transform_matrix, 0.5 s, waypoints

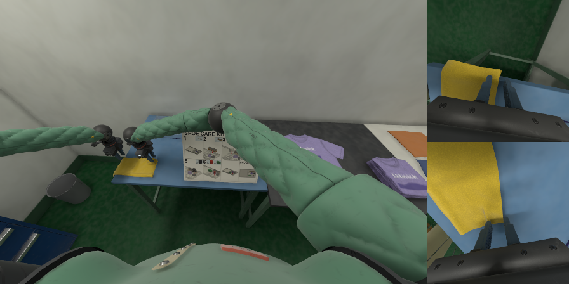R 655 385 38, -2 -19 -98, 100 -6 0, 26. L 679 594 29, 0 0 -100, 100 -6 0, 26. Base. Head 0 48. Camera 144 11 774, 66 -1 -75, 0 -100 1
right matrix: 0.061 0.998 -0.016 0.655 0.980 -0.062 -0.190 0.385 -0.190 -0.004 -0.982 0.038; gripper: 0.026
left matrix: 0.061 0.998 -0.003 0.679 0.998 -0.061 0.000 0.594 0.000 -0.003 -1.000 0.029; gripper: 0.026
base: 0.000 0.000 0.000
head: -0.002 0.839

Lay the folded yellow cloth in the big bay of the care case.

right matrix: 0.073 0.997 -0.012 0.587 0.993 -0.074 -0.092 0.333 -0.093 -0.005 -0.996 0.106
left matrix: 0.572 0.813 0.105 0.672 0.820 -0.567 -0.075 0.625 -0.002 0.129 -0.992 0.071; gripper: 0.029
